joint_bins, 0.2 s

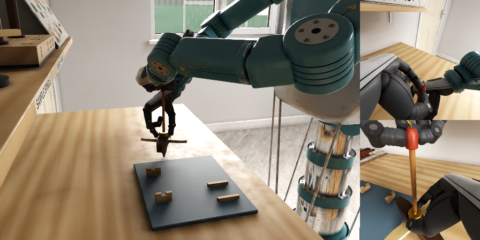R joints 51 43 -86 89 58 -12 56, 471 -89 74, -12 66 -74, 98 18 0, 14, tips 15 27 125, 16 68 126, 6 43 74. L joints 57 15 -68 72 95 -44 13, 467 -94 191, -48 -60 -64, -80 60 3, 3, tips 19 -33 107, 19 -57 108, 6 -45 63. Torso joints 400. Base. Camera 582 716 388, -18 -93 -33, -98 19 1

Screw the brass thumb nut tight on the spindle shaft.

128 128 128 128 128 128 128 22 128 128 128 128 125 128 128 128 128 128 128 128 128 128 128 128 0 128 128 128 128 128 128 128 128 128 128 128 128 128
